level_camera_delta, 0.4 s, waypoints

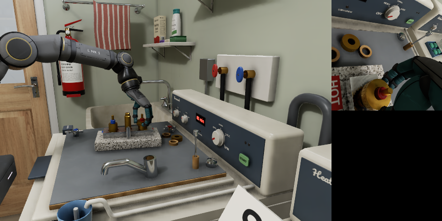R -85 242 779, -10 99 8, 74 13 -66, 23, tips 0 22 102, 20 60 105, 5 56 103. Base. Camera 335, 0 25 97, 100 0 0

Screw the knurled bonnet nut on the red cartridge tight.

R501499505501500500501t500499500i500501500m500501500 B500500500
